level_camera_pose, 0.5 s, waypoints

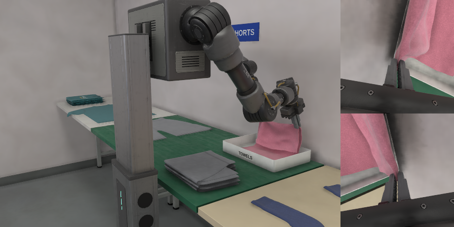R 585 386 1439, 37 91 21, 78 -42 45, 5. L 469 394 1639, 36 91 21, -78 42 -46, 5. Base. Camera 566, -1 21 98, 100 3 0
R646596610537591521578458545005 L617599660536591521422542454005 B500500500

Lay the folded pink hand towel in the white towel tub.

R618621598538591518581458541000 L592621649538590519419543460000
